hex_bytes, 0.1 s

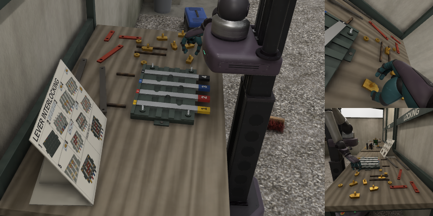R 186 894 1653, 0 100 0, -93 0 36, 38, tips 15 21 124, 24 74 125, 6 73 125, -10 40 66, -22 39 60. Base. Camera 951, 3 60 80, 100 -5 0

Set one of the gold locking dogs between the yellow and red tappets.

80080786B800800800A747FC7E0805800800800800800800800800800800800800800800800
